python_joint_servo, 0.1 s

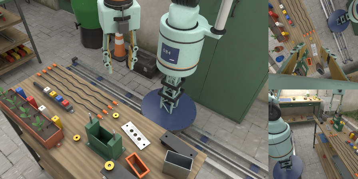R joints -7 23 114 -2 44 -47, 676 70 1189, 0 -2 -100, -83 56 -1, 70. Torso joints 228. Base. Camera 1150 507 1695, -56 -43 -71, -62 79 0
arm.servo_j([-0.121, 0.400, 1.982, -0.036, 0.764, -0.827])
arm.gripper.move(0.070)
torso.move(0.228)
base.move(0.000, 0.000, 0.000)

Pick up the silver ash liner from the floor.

arm.servo_j([-0.197, 0.436, 1.943, -0.001, 0.759, -0.933])
